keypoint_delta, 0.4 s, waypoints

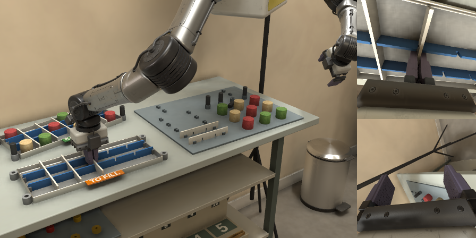R 560 485 1491, -7 69 72, 23 71 -67, 94. L -255 614 1061, 0 100 0, 84 0 55, 3. Base. Camera 644, 0 42 91, 100 0 0

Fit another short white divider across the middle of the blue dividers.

R500500499 L500506500496500498504500503 B500500501
